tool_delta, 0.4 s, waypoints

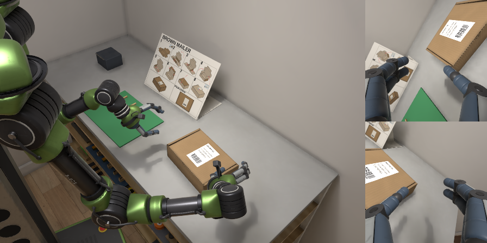R 178 850 675, 44 34 83, 83 -50 -24, 66, tips 0 -42 146, 12 41 146, -12 40 146. L -98 831 899, 79 50 34, -15 71 -69, 66, tips 0 42 145, 12 -40 146, -12 -41 147. Base. Camera 1839, 0 68 73, 100 0 0

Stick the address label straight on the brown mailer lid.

done
